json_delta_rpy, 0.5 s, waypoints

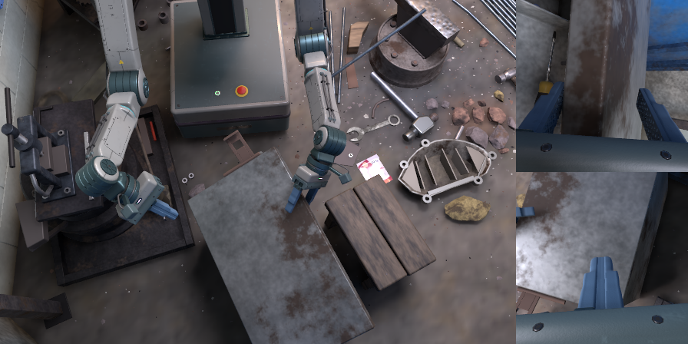R 742 -133 660, 25 59 -77, 65 -69 -32, 0. L 703 187 490, 66 -45 -60, 25 -62 74, 71. Camera 1026 92 1703, -34 -1 -94, 7 100 -3

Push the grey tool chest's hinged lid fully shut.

{"right": {"position": {"x": -0.5, "y": -0.2, "z": 0.0}, "rotation": {"roll": -0.1, "pitch": -0.2, "yaw": 0.0}}, "left": {"position": {"x": -13.0, "y": 30.3, "z": -77.8}, "rotation": {"roll": -0.5, "pitch": -1.1, "yaw": 1.0}, "grip": 0.63}}
